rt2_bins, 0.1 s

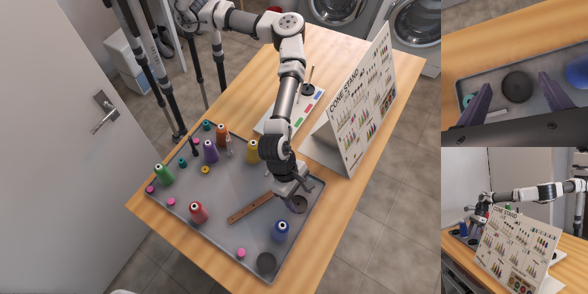R 920 -121 58, 49 11 -86, 23 -97 0, 69. Base. Camera 1020 -397 820, -45 23 -86, 60 79 -11

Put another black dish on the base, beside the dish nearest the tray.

0 128 128 126 128 128 128 96 128 128 128
